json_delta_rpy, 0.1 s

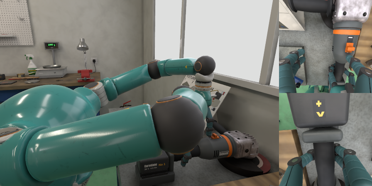R 462 73 59, 2 -1 -100, -32 95 -1, 14, tips 0 -22 146, 12 10 147, -12 9 147. L 542 169 148, 0 0 -100, 32 -95 0, 108, tips 0 63 145, 12 -62 146, -12 -62 147. Base. Camera 381 -490 455, -11 96 -26, 99 11 -1

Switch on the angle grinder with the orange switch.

{"right": {"grip": 0.00, "thumb": {"thumb_x": 0.0, "thumb_y": 10.0, "thumb_z": -4.0}, "index": {"index_x": 0.0, "index_y": -7.0, "index_z": -2.7}, "middle": {"middle_x": 0.0, "middle_y": -6.6, "middle_z": -3.8}}}
